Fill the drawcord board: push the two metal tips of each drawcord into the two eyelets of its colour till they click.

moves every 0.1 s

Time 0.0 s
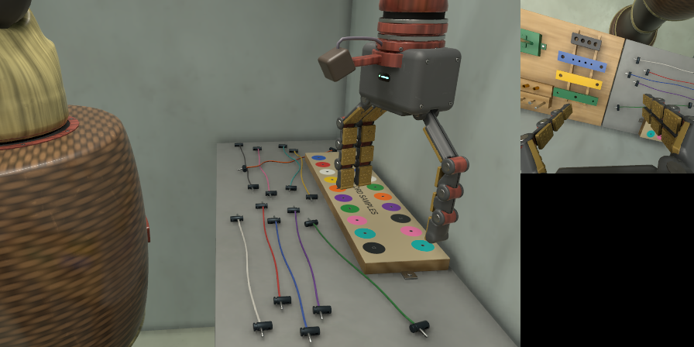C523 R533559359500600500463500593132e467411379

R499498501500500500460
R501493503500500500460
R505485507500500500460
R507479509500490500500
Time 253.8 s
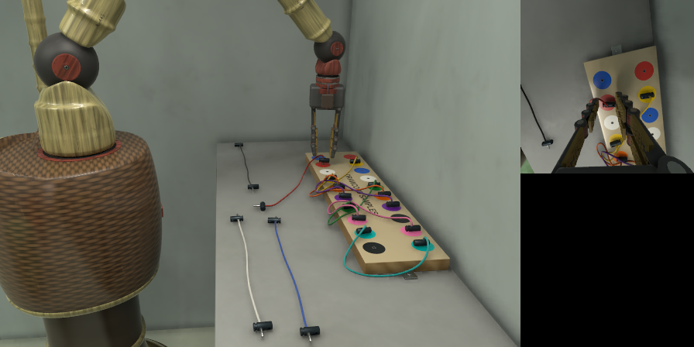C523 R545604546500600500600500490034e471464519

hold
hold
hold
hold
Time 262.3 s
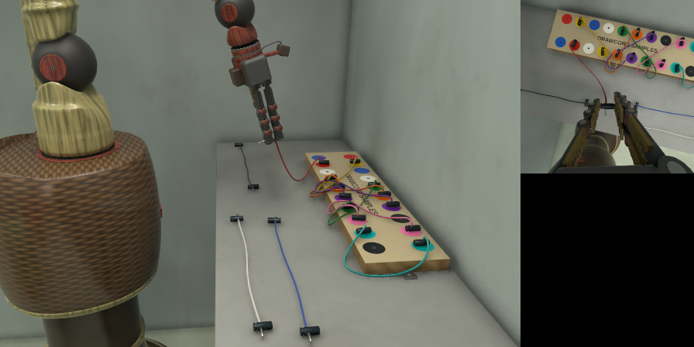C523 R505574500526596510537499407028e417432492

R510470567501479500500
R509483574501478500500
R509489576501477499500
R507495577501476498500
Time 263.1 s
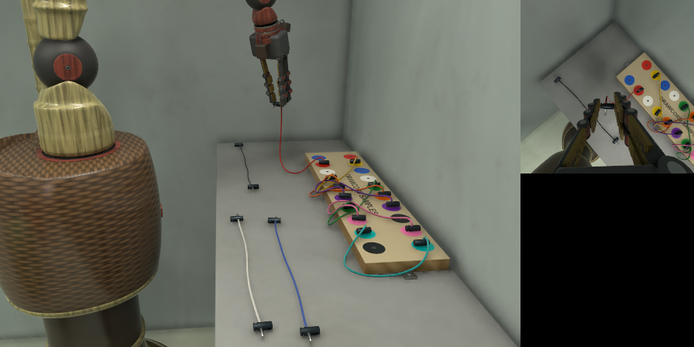C523 R513569559518596523585497447028e427435507

R510505572505476496500
R511509561508479496500
R513513544510482496500
R516518513511485497500
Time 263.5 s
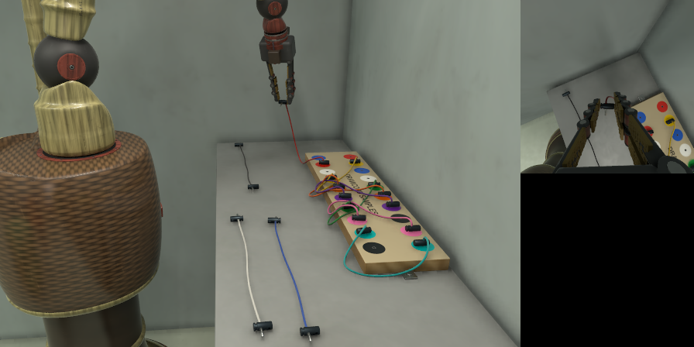C523 R518574582514592535596496472028e437442517

R519522484512485497500
R527529464515484497500
R537533460518483498500
R549534475518484498500
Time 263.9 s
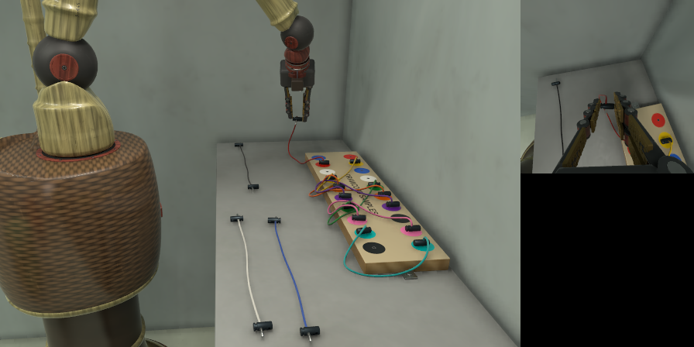C523 R528584571508584553599496491028e452452511

R557532493518485499500
R560529501516488499500
R560527495515492500500
R554522487512497500500
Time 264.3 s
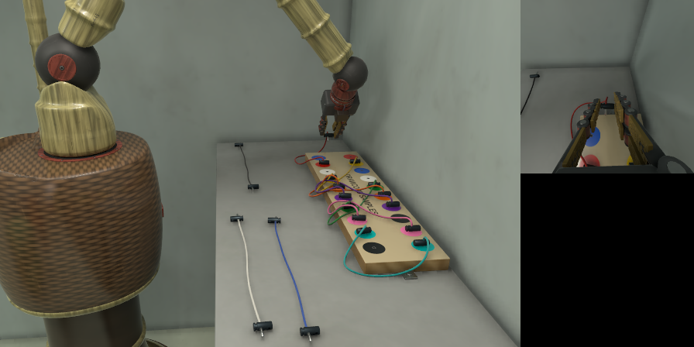C523 R555598568496569572600496509028e478476506

R544518482509500500500
R531511484506501499500
R520506488
R510502494
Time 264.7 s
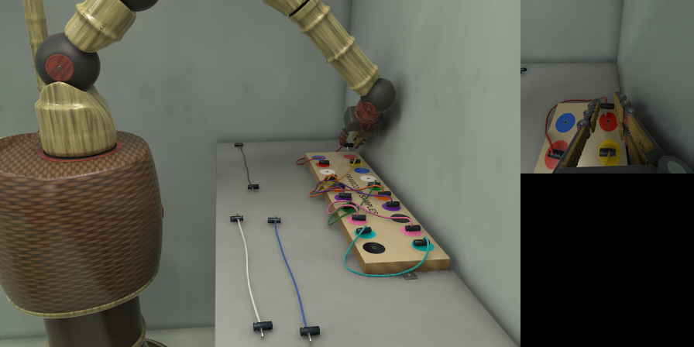C523 R567603561497564577600495508028e488490501

hold
hold
hold
hold
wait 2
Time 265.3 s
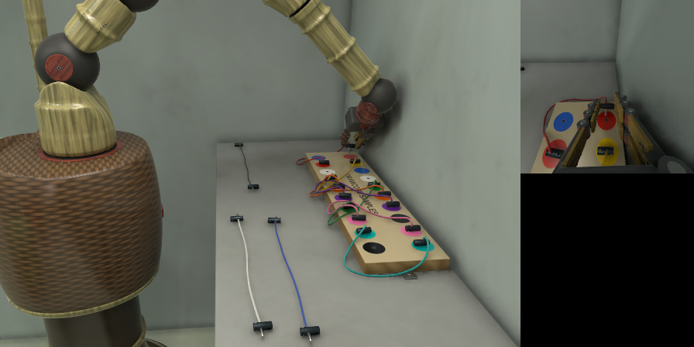C523 R567603561497564577600495508028e489491501

R500500498
R500501495
R500502494
R499502495
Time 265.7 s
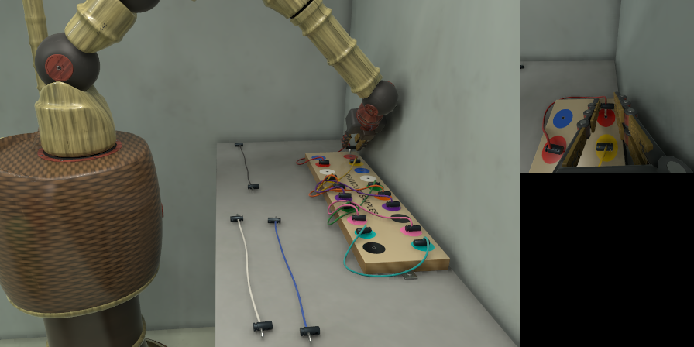C523 R568604559497564577600495508028e489491500

R499503498
R499503501
R499503502
R499503501
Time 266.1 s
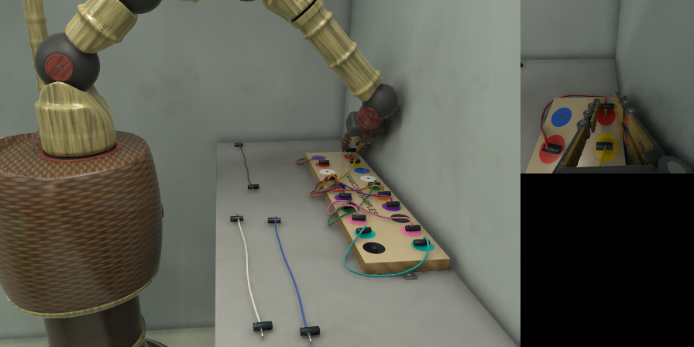C523 R568606560497564577600495508028e490493500

hold
hold
R498499499499500500497
hold
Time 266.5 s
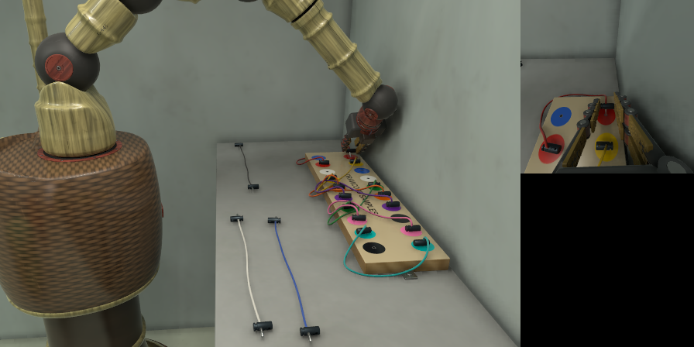C523 R568607559497564577600495508029e490493500

hold
R499498500
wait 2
R499499499498500500500
R499499497495500499500
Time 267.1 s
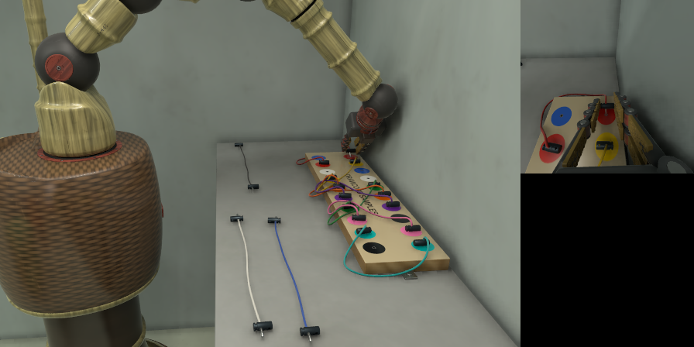C523 R568607559497565576600496508028e490493500

R499499496490500499500
R499499495487501499500
R499500496483501498500
R499500496481501498500
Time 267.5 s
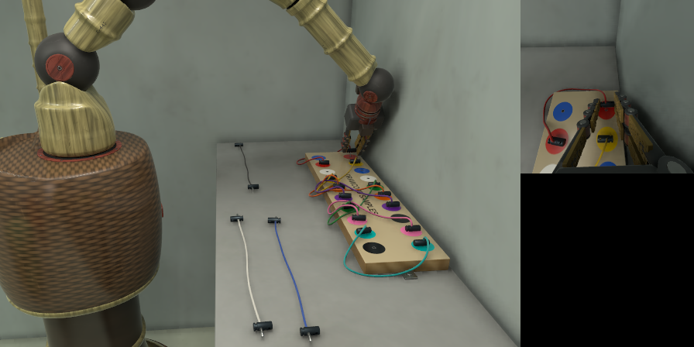C523 R568607558499579562600495508029e487487504

R499500499478500498500
R499500500477501498500
R499500502475501498500
R498501502475501497500
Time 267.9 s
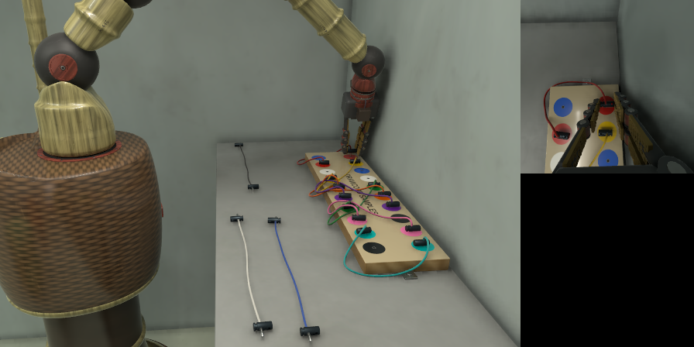C523 R568607558501594533600496508028e484482513

R498502502476501497500
R498502501478501498490
R499503500482501498490
R499504498487501499490
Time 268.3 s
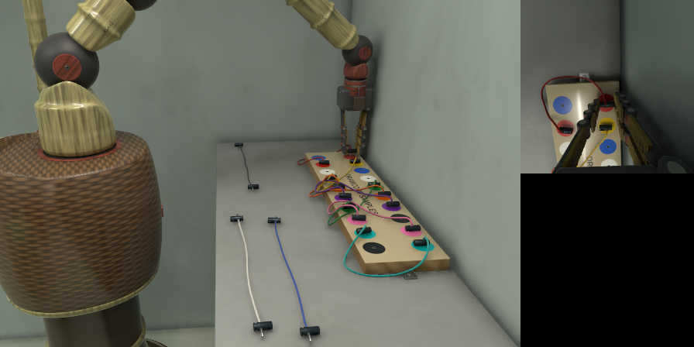C523 R568607560504600505600495507028e482481524

R499505497493500499500
R498506497497500500500
R498507497
R497508497
